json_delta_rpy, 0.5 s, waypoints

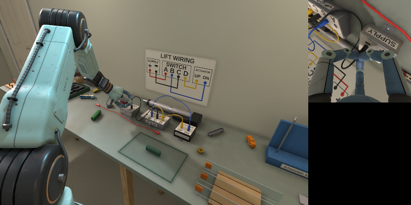R 553 236 930, 54 -47 -70, 37 88 -31, 0, tips 0 -10 133, 4 2 130, -8 5 133. Base. Camera -55 -287 1391, 74 45 -49, 53 -85 2

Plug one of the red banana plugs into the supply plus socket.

{"arm": {"position": {"x": -41.3, "y": 61.7, "z": 38.3}, "rotation": {"roll": 12.2, "pitch": 10.1, "yaw": -2.2}, "grip": 0.17, "thumb": {"thumb_x": 0.0, "thumb_y": -11.0, "thumb_z": 1.0}, "index": {"index_x": 13.0, "index_y": 8.0, "index_z": 3.0}, "middle": {"middle_x": -8.4, "middle_y": 4.1, "middle_z": 0.1}}, "base": {"forward": -0.1, "left": -0.1, "turn_left": 0.0}}
